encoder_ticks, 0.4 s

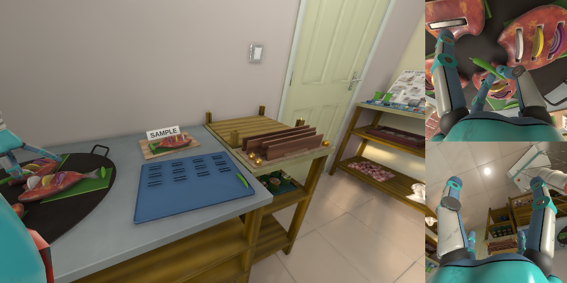R joints 90 102 -58 123 122 -104 -42, 301 -379 423, 0 0 -100, 0 100 0, 126, tips 0 -73 123, 72 0 123, 0 72 123, -72 0 123. L joints -44 47 43 97 -117 89 54, 65 690 58, 0 0 -100, 3 100 0, 6, tips 0 9 123, 82 0 119, 0 -10 123, -85 0 117. Torso joints 529. Base. Head 40 27. Camera 146 59 333, 68 57 -45, 64 -77 0
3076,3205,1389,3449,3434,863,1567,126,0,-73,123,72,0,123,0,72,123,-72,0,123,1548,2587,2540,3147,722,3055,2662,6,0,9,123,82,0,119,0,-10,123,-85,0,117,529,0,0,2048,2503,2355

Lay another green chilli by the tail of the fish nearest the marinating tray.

3077,3204,1390,3448,3434,862,1567,126,0,-73,123,72,0,123,0,72,123,-72,0,123,1493,2521,2670,3009,721,3051,2792,0,0,6,121,83,0,118,0,-4,120,-84,0,117,528,0,0,2048,2503,2355
